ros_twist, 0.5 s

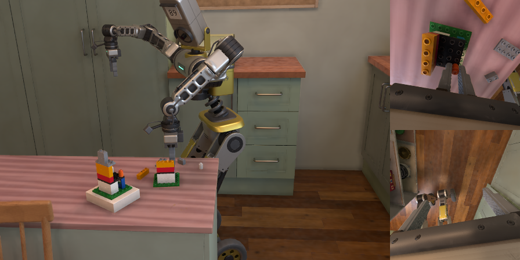R 389 -309 254, 0 0 -100, 0 -100 0, 110. L 295 468 72, 0 0 -100, -28 -96 0, 14. Base. Camera 634 1824 725, -28 -89 -36, -95 31 -3

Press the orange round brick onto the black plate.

right_twist: {linear: {x: 0.000, y: 0.000, z: 0.000}, angular: {x: 0.00, y: 0.00, z: 0.00}}
right_gripper: {position: 0.110}
left_twist: {linear: {x: 0.000, y: 0.000, z: -0.012}, angular: {x: 0.00, y: 0.00, z: 0.00}}
left_gripper: {position: 0.000}
cmd_vel: {linear: {x: 0.000, y: 0.000}, angular: {z: 0.000}}
